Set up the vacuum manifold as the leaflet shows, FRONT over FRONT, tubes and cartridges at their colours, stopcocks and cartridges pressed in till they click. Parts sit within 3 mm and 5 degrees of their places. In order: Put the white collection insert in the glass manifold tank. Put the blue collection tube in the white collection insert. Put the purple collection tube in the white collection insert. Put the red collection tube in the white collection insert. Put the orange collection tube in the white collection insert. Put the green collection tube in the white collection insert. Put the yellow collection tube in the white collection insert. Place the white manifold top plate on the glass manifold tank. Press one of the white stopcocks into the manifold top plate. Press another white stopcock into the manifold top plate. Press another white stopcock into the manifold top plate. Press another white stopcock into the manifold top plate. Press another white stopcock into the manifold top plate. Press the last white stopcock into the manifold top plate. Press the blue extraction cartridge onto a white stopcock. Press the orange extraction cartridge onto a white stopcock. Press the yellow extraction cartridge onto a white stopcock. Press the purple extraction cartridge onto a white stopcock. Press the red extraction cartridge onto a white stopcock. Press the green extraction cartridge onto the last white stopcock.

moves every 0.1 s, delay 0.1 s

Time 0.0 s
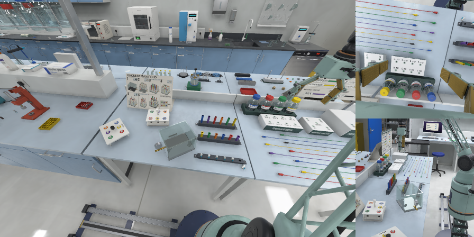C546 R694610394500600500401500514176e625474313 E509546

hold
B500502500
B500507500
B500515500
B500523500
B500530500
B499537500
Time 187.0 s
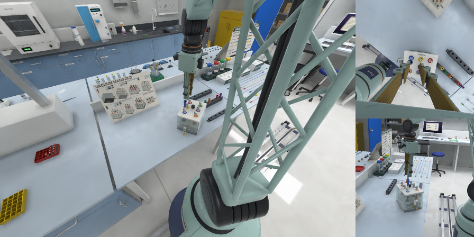C548 R524609404499600501540499592035e538446318 E467548

R540511542500500499500
R540512542
R540511542
R540511543
R540511543
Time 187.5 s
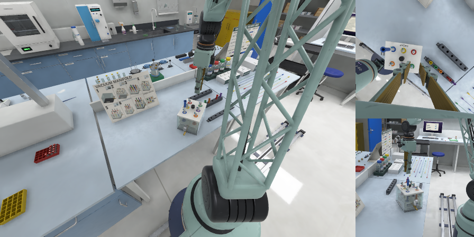C548 R544614425498600499540501592035e545453338 E467548

R541511542
R541511542
R540512543
R539512542501500498500
R537515539
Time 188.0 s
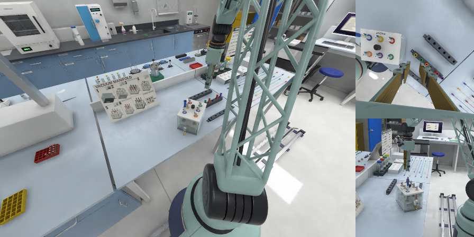C548 R564620447498600499540502592035e555464357 E467548

R529524530
R519535520
R508547510
R503554503
R500555499
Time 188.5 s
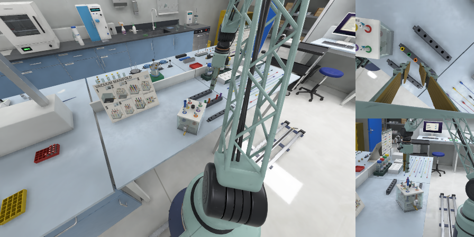C548 R575636458499600498540502592035e561476373 E467548

R500549499
R499537500
R500523500
R500510499
R500504499
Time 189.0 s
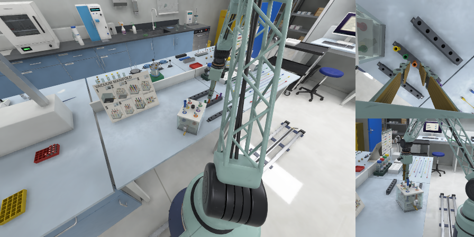C548 R575655458500600499540501592035e562483381 E467548

hold
hold
hold
R500503500
R499507500
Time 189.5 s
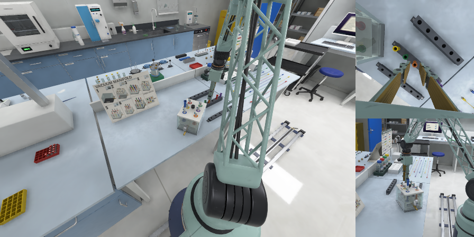C548 R575656458500600500540500592035e562483381 E467548

R499513500
R499515501
R500514501
R500509501
R500505500
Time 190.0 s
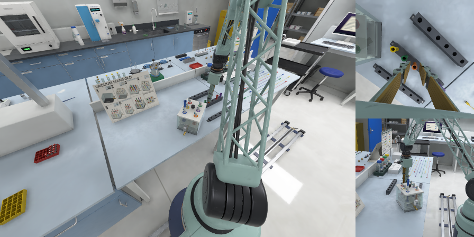C548 R575662458500600500540500592035e562486385 E467548

hold
hold
R500500500500500500465
hold
R500500500
hold
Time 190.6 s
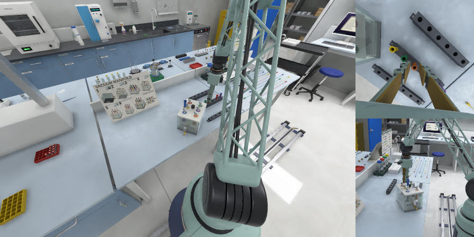C548 R575663458500600500540500592020e562486385 E467548

hold
hold
R500499500
R500494500
R500486500
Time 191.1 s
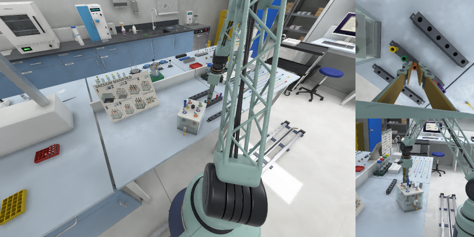C548 R575662458500600500540500592018e562486384 E467548

R500473499
R500461500
R500450500
R500446500
R499444499
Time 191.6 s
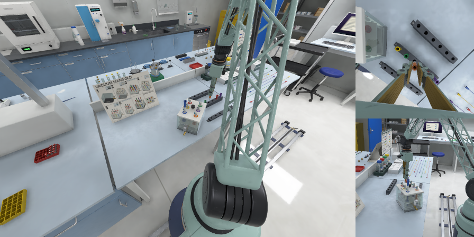C548 R575642458500600501540499592018e560475373 E467548

R497446496
R492454488
R487464476
R480477464
R475485456
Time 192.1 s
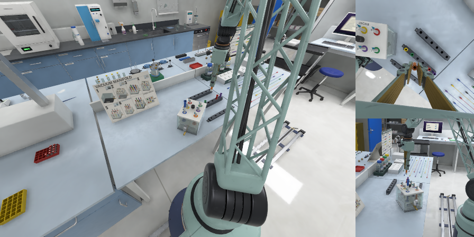C548 R570620449500600501540499592018e556463356 E467548

R472490453
R472490451
R472490451
R473490451
R473490452
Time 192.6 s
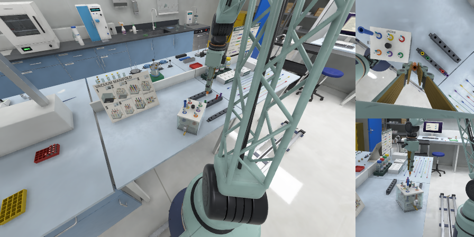C548 R556615424501600502540498592018e548452335 E467548

R473490452
R472491451
R472491451
R473491453
R475492457
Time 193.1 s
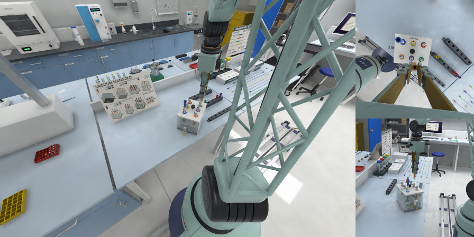C548 R542610400502600502540497592018e543444312 E467548

R481501466
R487510476
R493516488
R497515496
R500509500
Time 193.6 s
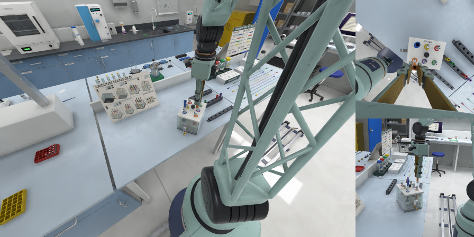C548 R536614389500600500540500592018e541444308 E467548

hold
hold
hold
hold
R500503499501500500500
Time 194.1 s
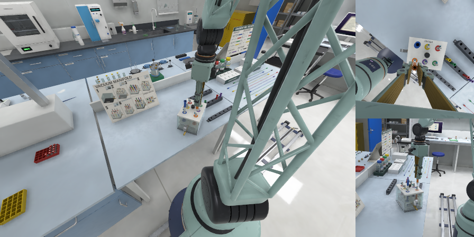C548 R536615389500600500540500592018e541444309 E467548

R500506499
R500508499
R500507500501500501500
R500507500
R500509500
